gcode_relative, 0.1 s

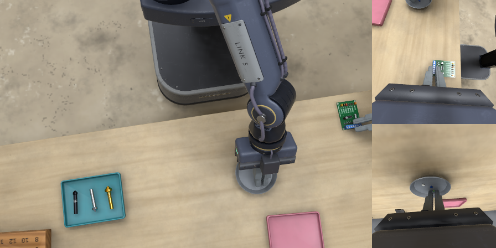R 609 -24 20, 59 -1 -81, 2 100 0, 5. L 523 220 22, 0 -56 -83, -100 1 0, 7. Camera 592 -191 777, -17 3 -99, 15 99 1

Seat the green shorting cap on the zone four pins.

T1 G91 G1 X0.0 Y0.4 Z2.6 A0.0 B0.0 C0.0 S0.4
T2 G91 G1 X0.0 Y0.0 Z0.0 A0.0 B0.0 C0.0 S0.0
